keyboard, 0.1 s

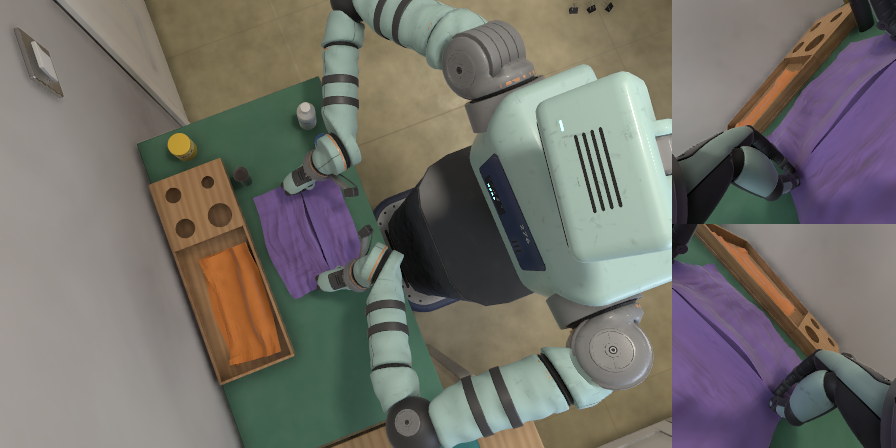R -83 1150 202, 0 100 0, -94 0 -34, 0, tips 13 32 103, 14 44 103, 5 38 53. L -12 1150 5, 0 100 0, 94 0 34, 0, tips 13 -30 104, 14 -42 104, 6 -38 53. Base. Camera 1165, 0 99 11, 100 0 0

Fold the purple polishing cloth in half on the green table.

R> a2 r10 s1 L> a2 r11 s1
